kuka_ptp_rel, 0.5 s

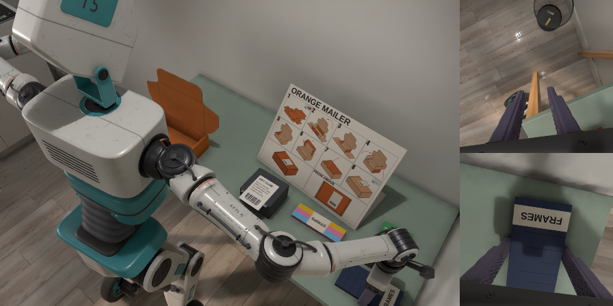R joints 103 108 -114 63 -89 78 -129, 169 -762 12, 0 0 -100, -99 10 0, 90. L joints 122 84 -120 124 94 -90 103, 344 374 118, 0 0 -100, 90 -44 0, 40. Torso joints 334. Base. Camera -376 -634 1062, 56 33 -76, 50 -86 -1

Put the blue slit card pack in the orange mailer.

R: PTP_REL {A1 -2.62, A2 1.40, A3 9.50, A4 2.82, A5 -2.98, A6 6.39, A7 1.24}
R: GRIP(77.0)
L: PTP_REL {A1 -0.01, A2 0.21, A3 -0.02, A4 -0.05, A5 -0.06, A6 0.01, A7 -0.23}
